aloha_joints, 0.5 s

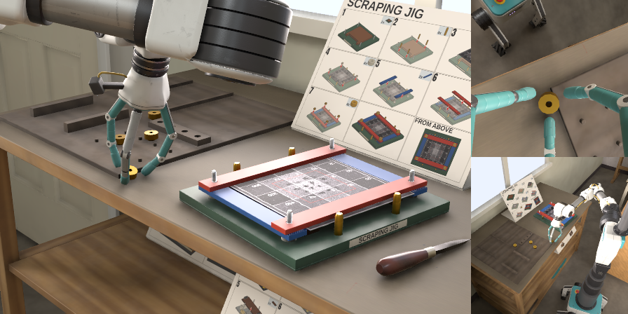R joints 63 72 -81 139 75 -67 42, 410 -188 17, 6 31 -95, 91 38 18, 43, tips 0 -27 199, 24 14 199, -24 14 199. Torso joints 371. Base. Camera -529 -984 508, 80 49 -36, 52 -85 0
[1.102, 1.258, -1.411, 2.418, 1.301, -1.168, 0.730, 0.24, 0.000, -0.027, 0.199, 0.024, 0.014, 0.199, -0.024, 0.014, 0.199, 0.371, 0.000, 0.000, 0.000]

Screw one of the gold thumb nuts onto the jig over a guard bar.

[1.103, 1.260, -1.409, 2.419, 1.304, -1.167, 0.732, 0.19, 0.000, -0.022, 0.200, 0.021, 0.012, 0.199, -0.020, 0.011, 0.199, 0.371, 0.000, 0.000, 0.000]
